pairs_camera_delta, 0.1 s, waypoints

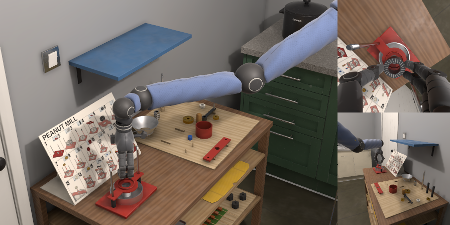R -167 212 1984, -3 86 50, 20 50 -85, 49, tips 0 -36 176, 15 36 178, -15 35 178. Base. Camera 2129, -1 -86 -51

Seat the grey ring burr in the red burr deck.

position x=+0 y=+22 z=+13 rotation rx=-0.3 ry=-0.2 rz=+0.3 grip=-14 thumb thumb_x=+0 thumb_y=+15 thumb_z=-4 index index_x=+0 index_y=-13 index_z=-3 middle middle_x=+0 middle_y=-13 middle_z=-3 | base forward=+0 left=+0 turn_left=+0.0
